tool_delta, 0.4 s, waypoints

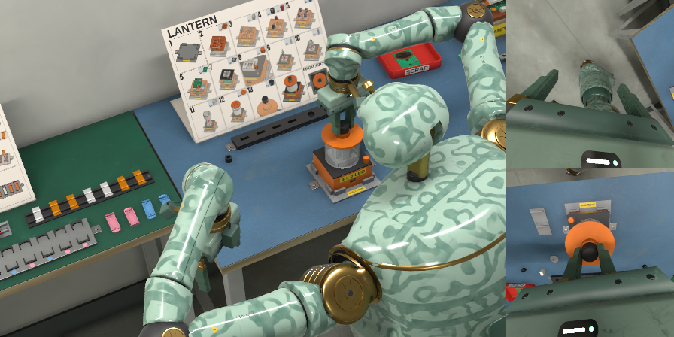R 115 1311 1439, -1 100 0, -83 -1 -55, 29. L -151 1254 1009, 0 100 0, 46 0 89, 110. Base. Camera 1471, -5 71 71, 100 7 0

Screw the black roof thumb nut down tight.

R500500500500500585497 L500500500 B500500500
